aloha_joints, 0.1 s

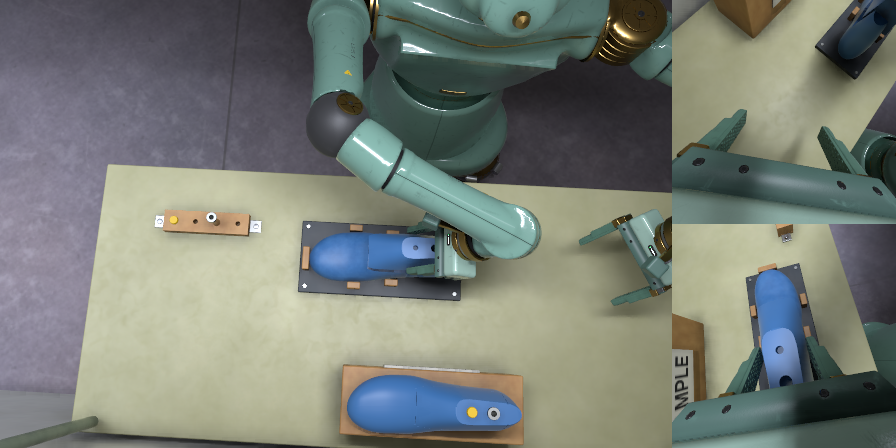R joints 140 1 -109 80 -128 141 101, 565 -72 100, 5 -55 -83, -100 -7 -1, 60. L joints 107 64 -61 112 -109 101 -41, 563 241 118, 26 -43 -87, -86 -51 -1, 100. Torso joints 106. Base. Camera 747 -176 1114, -20 -3 -98, -12 99 -1
[1.869, 1.112, -1.060, 1.957, -1.905, 1.769, -0.711, 0.91, 2.435, 0.014, -1.902, 1.390, -2.235, 2.463, 1.767, 0.55, 0.106, 0.000, 0.000, 0.000]

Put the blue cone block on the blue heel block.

[1.869, 1.112, -1.060, 1.957, -1.905, 1.769, -0.711, 0.91, 2.432, 0.011, -1.905, 1.380, -2.234, 2.465, 1.768, 0.46, 0.106, 0.000, 0.000, 0.000]
